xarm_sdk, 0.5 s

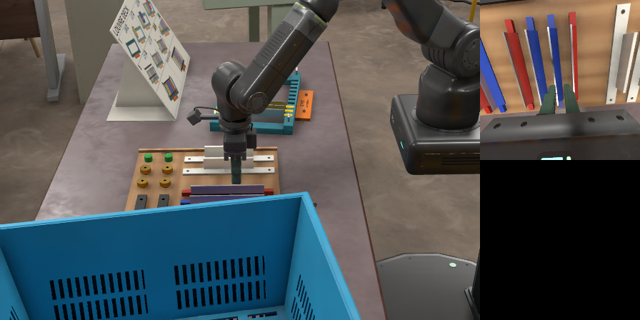R 559 193 84, 0 -1 -100, -1 -100 1, 14. Base. Camera 516 1531 951, 2 -85 -53, -100 -1 -2
arm.set_servo_cartesian([559.4, 193.1, 84.0, 179.7, -0.3, -0.3])
arm.set_gripper_position(109)
base.move(0.0, 0.0, 0.0)

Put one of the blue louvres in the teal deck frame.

arm.set_servo_cartesian([561.1, 205.1, 62.1, 179.9, -0.3, -0.3])
base.move(-0.2, 0.0, 0.0)
